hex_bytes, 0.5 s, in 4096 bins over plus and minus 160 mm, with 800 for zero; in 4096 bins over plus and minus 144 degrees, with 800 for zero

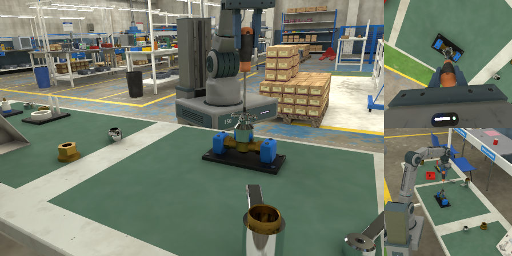R 126 26 684, 0 100 0, -99 0 -17, 31. Base. Camera 325, -1 32 95, 100 4 0

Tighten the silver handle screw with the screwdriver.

8028067A77FD7FD7E1CE8800800800
